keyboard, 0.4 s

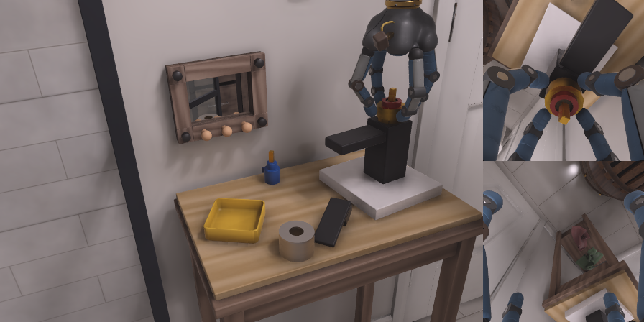R 612 318 769, 0 100 0, -88 0 -48, 195, tips 0 -110 179, 109 0 179, 0 109 179, -109 0 179. L 270 291 748, 0 100 0, -98 0 -19, 60, tips 0 39 179, 40 0 179, 0 -40 179, -40 0 179. Base. Camera 485, -3 46 89, 100 7 0

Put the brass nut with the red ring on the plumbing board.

L> w1 q1 x12 thumb 0 -4 0 index -8 0 0 middle 0 9 0 ring 4 0 0
